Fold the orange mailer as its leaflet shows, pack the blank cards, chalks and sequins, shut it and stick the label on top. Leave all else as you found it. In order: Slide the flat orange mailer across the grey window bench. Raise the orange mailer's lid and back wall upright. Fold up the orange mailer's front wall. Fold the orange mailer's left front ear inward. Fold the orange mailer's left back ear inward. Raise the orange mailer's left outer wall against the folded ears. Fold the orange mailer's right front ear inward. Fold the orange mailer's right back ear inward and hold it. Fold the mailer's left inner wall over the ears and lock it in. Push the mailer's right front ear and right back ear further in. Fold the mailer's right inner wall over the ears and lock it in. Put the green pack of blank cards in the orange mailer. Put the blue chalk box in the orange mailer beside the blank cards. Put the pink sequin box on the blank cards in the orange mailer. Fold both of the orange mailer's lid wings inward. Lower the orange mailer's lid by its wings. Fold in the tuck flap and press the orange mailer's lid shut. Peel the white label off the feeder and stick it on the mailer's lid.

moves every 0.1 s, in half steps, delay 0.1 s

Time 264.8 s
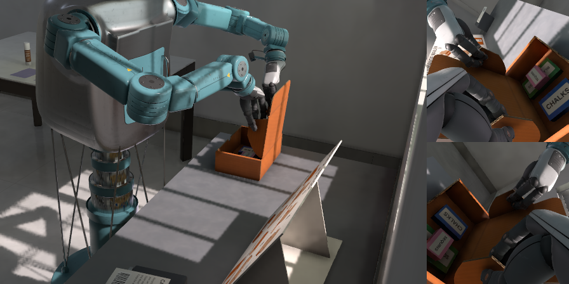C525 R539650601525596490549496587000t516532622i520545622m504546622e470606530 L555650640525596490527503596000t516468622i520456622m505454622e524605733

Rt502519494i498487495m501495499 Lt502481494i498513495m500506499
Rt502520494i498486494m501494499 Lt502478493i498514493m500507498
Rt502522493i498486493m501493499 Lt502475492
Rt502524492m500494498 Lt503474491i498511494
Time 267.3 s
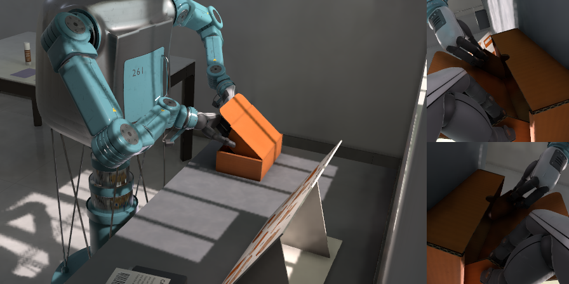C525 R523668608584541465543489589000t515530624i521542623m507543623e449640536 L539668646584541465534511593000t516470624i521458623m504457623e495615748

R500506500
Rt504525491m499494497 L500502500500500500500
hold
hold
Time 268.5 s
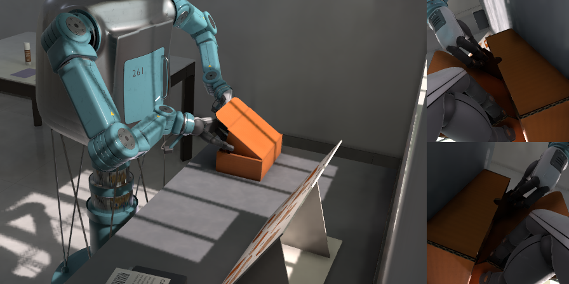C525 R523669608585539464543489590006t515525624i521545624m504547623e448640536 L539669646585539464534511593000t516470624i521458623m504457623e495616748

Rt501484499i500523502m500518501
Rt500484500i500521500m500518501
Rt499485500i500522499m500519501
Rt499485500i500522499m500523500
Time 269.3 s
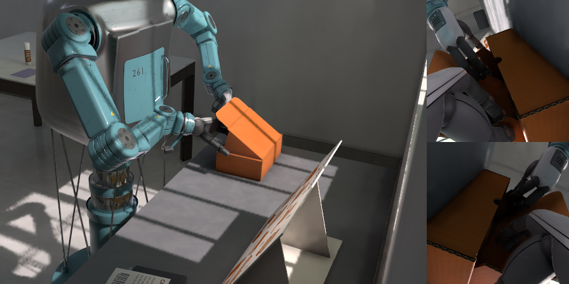C525 R523669608585539464543489590094t515490624i521599626m504598625e448640536 L539669646585539464534511593000t515470624i521458623m504457623e495616748

Ri500504499
hold
Lt502475491i498514492m501506496
hold
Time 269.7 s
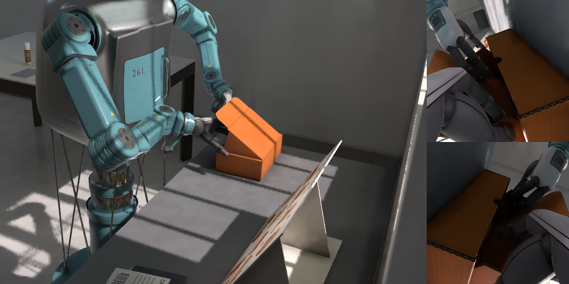C525 R523669608585539464543489590096t515488623i521605624m504606625e448640536 L539669646585539464534511593000t515470624i520458623m504457623e495616748

hold
L500500500m499505498
hold
hold
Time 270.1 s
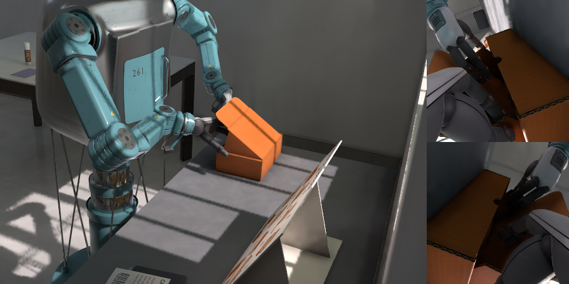C525 R523669608585539464543489590096t515488623i521605624m504606625e448640536 L539669647585539464534511593000t515470624i520458623m505457624e495616748

R493496503503494499500
R478484505512482500500
R464474506519474500500
R457472505521470501500 Lt503475491m501506496
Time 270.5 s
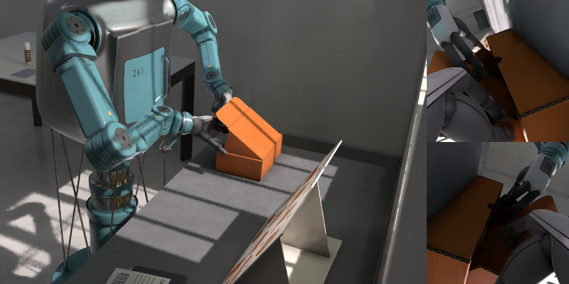C525 R519666610588541476533482593096t515488623i521605624m504606625e445638531 L539669647585539464534511593000t515470624i520458623m504457624e495616748

R460476492517476506500
R465482462511488521500
R469488435504500533500e486428438
R474492423500506538500e489416437
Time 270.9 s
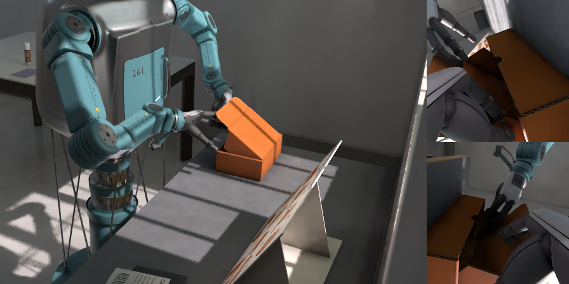C525 R511662603584554489527478594096t515488623i521605624m504606625e440628519 L539669646585539464534511593000t515470624i520458623m503457623e495616748

R482492421500506538500e490410443
R500486418500506538500
R521478424502506539500
R537470443506508536500
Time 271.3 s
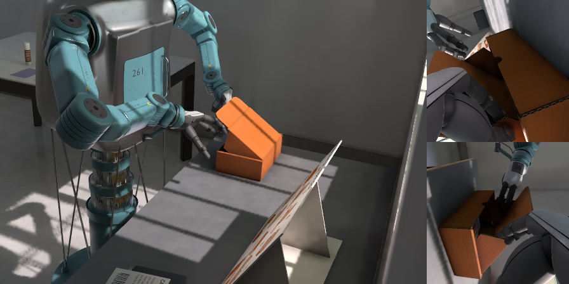C525 R510660587566574487535485592096t515488623i521605624m504606625e439608508 L539669646585539464534511593000t515470624i520458623m503457623e495616748

R546468467513512533500
R546468493518516528500
R548470510523518523500
R550470518526518523500
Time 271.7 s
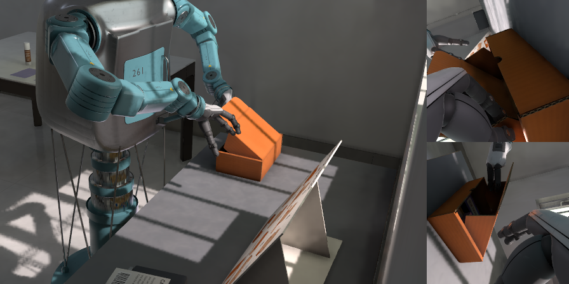C525 R518654584549587491548482586096t515488623i521605624m504606625e446596509 L539669647585539465534511593000t515470624i520458623m503457623e495616748

R550470521526518523500
R550470521526518523500
R547472524525518520500
R541474529524520519500
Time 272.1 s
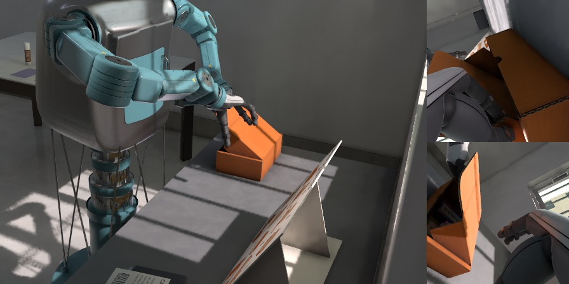C525 R528648589533594503562476575096t515488623i521605624m504606625e455590513 L539669647585539465534511593000t515470624i520458623m503457623e495616748

R532478536521524515500e534502525
R526482542514530511500
R520486547509536505500
R514490550505538503500
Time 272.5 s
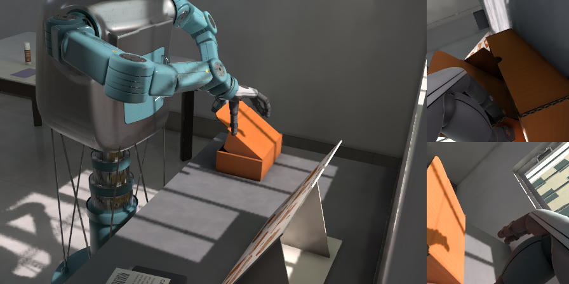C525 R533644598526596507578474557096t515488623i521605624m504606625e463593519 L539669647585539464534511593000t515470624i520458623m503457623e495616748

R512490554505538503500
R511488556505538503500
R510490557505538503500
R508490556504538505500
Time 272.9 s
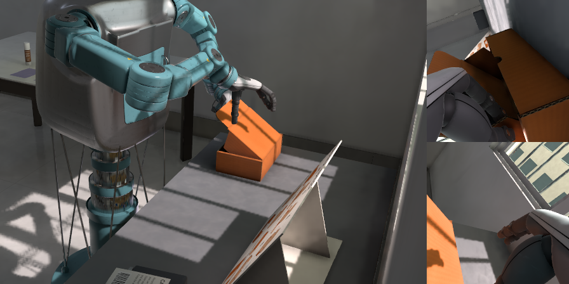C525 R536642609525597504591475533096t515488623i521605624m504606625e473600531 L539669647585539465534511593000t515470624i520458623m503457623e495616748

R509490555504538505500e548506576
R509492555505536503500e544502578
R503500549505532503500
R490514536502520504500
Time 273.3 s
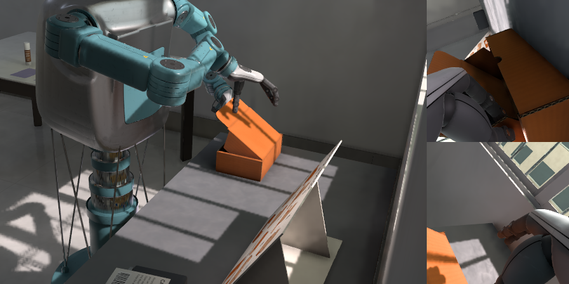C525 R537641620523597502597477507096t515488623i521605624m504606625e481601546 L539669647585539464534511593000t515470624i520458623m503457623e495616748

R483522520500508504500
R488516509 Lt504475491m502507495
hold
R498502499
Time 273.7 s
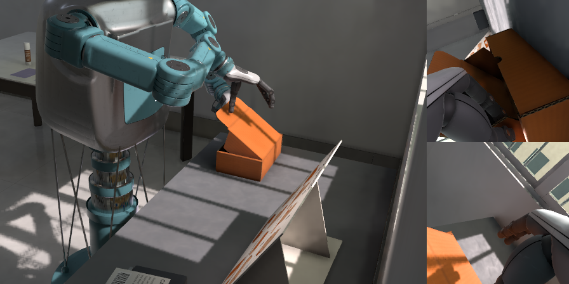C525 R535644623521598501598479504096t515488623i521605624m504606625e482603550 L539669647585539464534511593000t515470624i520458623m504457623e495616748

hold
Lt503479493i498512493m501506497
Lt501491498i499505498m500502499
Lt500501500i500499500m500499500
Lt500501500
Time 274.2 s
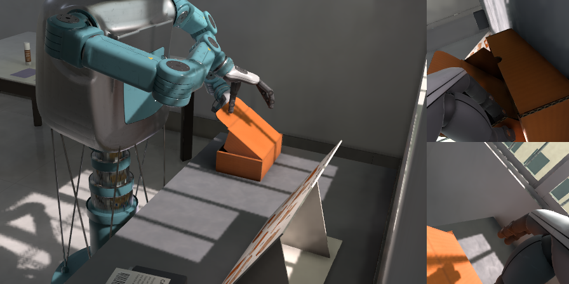C525 R535644623521598501598479504096t515488623i521605624m504606625e482603549 L539669647585539464534511593000t515471624i520458623m504456623e495616748

Lt500501500i500498501m500498500
Lt501500499i500496501m500497500
Lt501502499i500492501m500494500
Lt501507499i501482502m500483501
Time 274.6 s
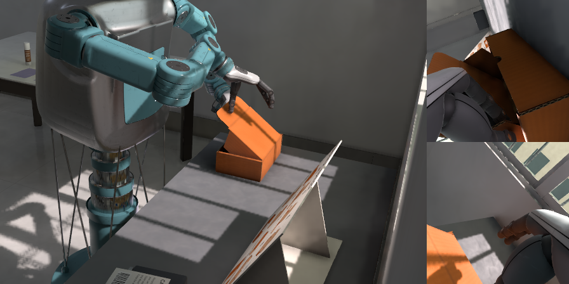C525 R535644623521598501598479504096t515488623i521605624m504606625e482603549 L539669647585539464534511593005t515474624i520456623m504453623e495616748

Lt501513500i501477502m500478502
Lt500510501i501477502m500481502
Lt500504501m500489501
Lt500498500
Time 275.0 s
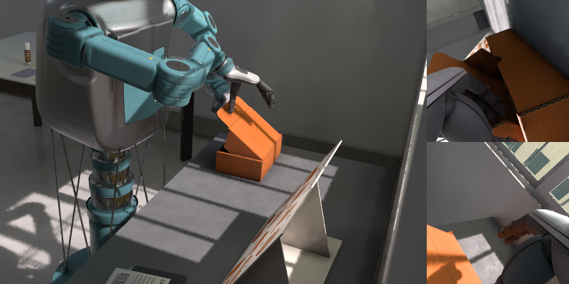C525 R535644622521598501598479504096t515488623i521605624m504606625e482603549 L539669646585539464534511593040t515485624i521430626m504430625e495616748

Lt500495500m500498500
Lt500495500i500499500
Rt501499500 Lt500496500
hold
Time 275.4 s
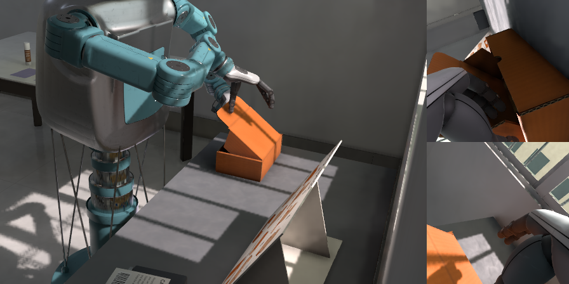C525 R535644623521598501598479504096t515488623i521605624m504606625e482603549 L539669646585539464534511593037t515480624i521428626m504428625e495616748

hold
Le486510501
Le466520503
Le452530499
Le450530498
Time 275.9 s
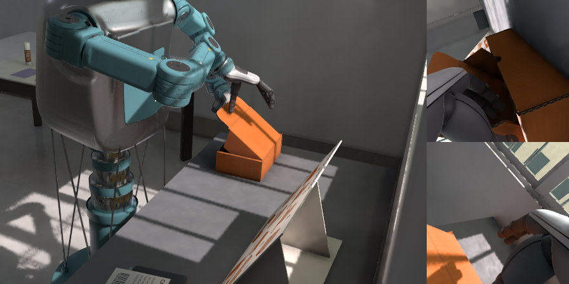C525 R535644623521598501598479504096t516488623i521605624m504606625e482603549 L539669646585539464534511593036t515479624i521428626m504428625e489619748

Le455528496
L494494499496504502500e442528495
Rt499500500 L480482506491514506500e400536491
L468474522491520511500e377534484
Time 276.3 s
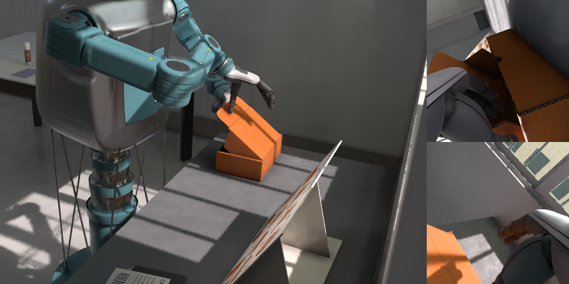C525 R535644622521598501598479504096t516487623i521605624m504606625e482603549 L538668646583540462536513592036t515479624i521428626m504428625e475626747

L466472533493522515500e403512490
L478476540497516520500e459478510
L501484552507504527500e516440535
L521492562516496531500e552414546
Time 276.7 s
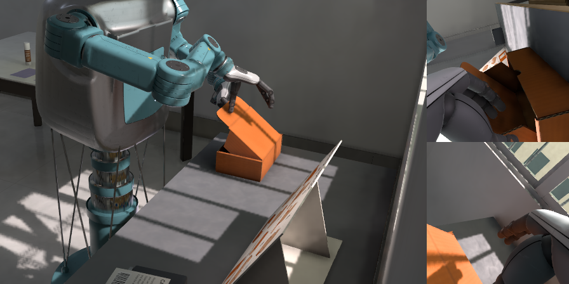C525 R535644622521598501598479504096t515488623i521605624m504606625e482603549 L532663653572548450545521587036t515479624i521428626m504428625e464622750

Rt501500500 L532494564519492530500e557414537
L537492558521490531500e548432525
L549488542521490531500e562448514
R497506501 L563484524521490531500e582458503
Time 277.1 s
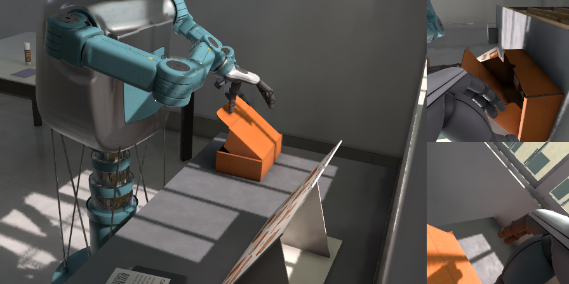C525 R535644623521598501598479504096t515488623i521605624m504606625e482603549 L538662666561570463536518592036t515479624i521428626m504428625e476607755

R491518504501500503500 L573482507521490531500e600464493
R484530507 L573480488521490531500e612466481
R481536507500498504500 L565484469521490531500e627448467
R484536507 L556488454522490532500e637418452
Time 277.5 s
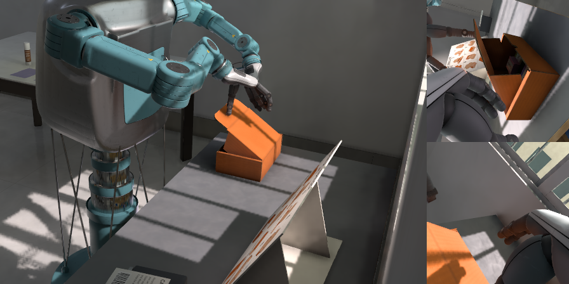C525 R532648623519598501598481504096t515488623i521605624m504606625e482606550 L552659667546586478527511596036t515479624i521428626m504428625e499598752

R484538507500500504500t500499500 L544494443522490532500
R485538505 L541496433521490531500
R488538504500500504500 L540498431521490531500
R490540505e489534507 L536500429521490531500
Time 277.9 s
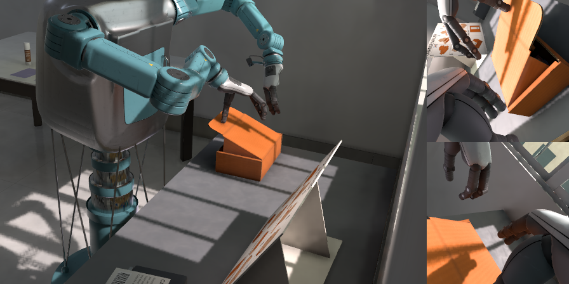C525 R529656625516599501599484505096t515488623i521605624m504606625e481610551 L561658655525597495519500598036t515479624i521428626m504428625e526577733

R490538505501500503500e486542508 L530502427521492531500
R491540504501500503500 L518506424517492527500e562472383
R495540501500500504500 L499512420511492516500
R496534502t501498499 L486518419508490507500
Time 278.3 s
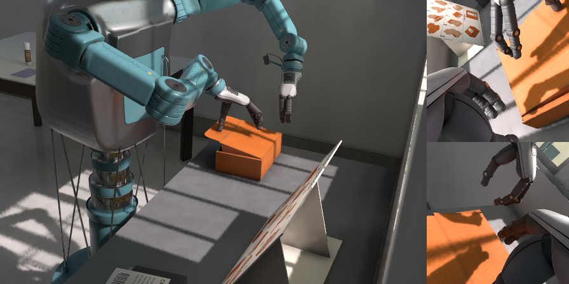C525 R527664626513599501599487505096t515488623i521605624m504606625e479617552 L565659640505599509514490599036t515479624i521428626m504428625e539570709

R496520502 L475524422505490503500
L472524422504492500500
L471524424504492500500e513496417
L476520436502494501500e510506441
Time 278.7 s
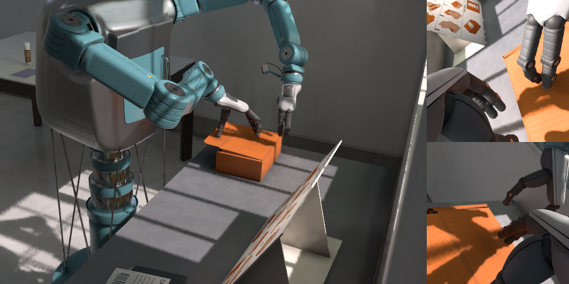C525 R527667626512599500599488505096t515487622i521605624m504606625e478618553 L560664624502599514508486599036t515479624i521428626m504428625e543568690

L487510464e506508471
Rt500500501 Le500506493
hold
L499500502
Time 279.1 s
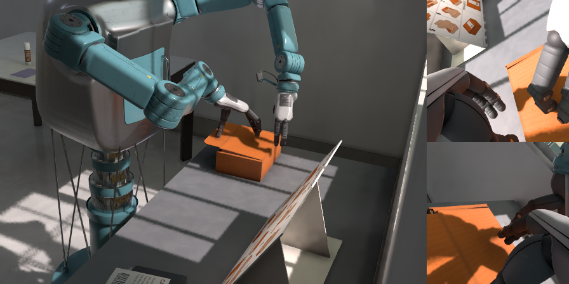C525 R527667626512599500599488505096t515487623i521605624m504606625e478618553 L557666617501599515506485599036t515479624i521428626m504428625e544569686

L500502500
L497516501500498500500e503512495
Rt500501500 L496536500e505526499
R493508503503498502500 L495538501e507530497
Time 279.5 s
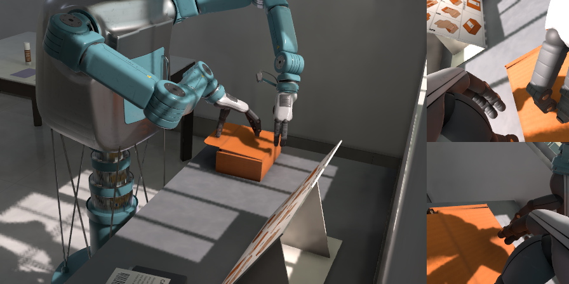C525 R527667626512599501599488505096t515487623i521605624m504606625e478618553 L557668618501599515505485599036t515479624i521428626m504428625e544571686

R485516505507492504500 L495528501e504520498
R481520507511488502500t501501500 L496514502e501506498
R482518506511488493500t501500500 Le501506498
R488518504515486483500
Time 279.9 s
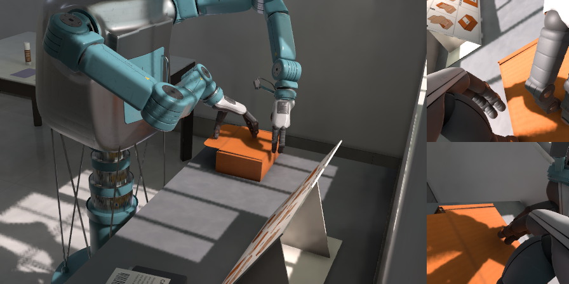C525 R524670627511599507599488510096t515489623i521605624m504606625e475621550 L556672617501599515505485599037t514480624i521428626m504428625e545573685

R492518502519486476500 L498510503
R495518501522482476500 Lt501498501
R496518500522480476500
R498518499521478477500
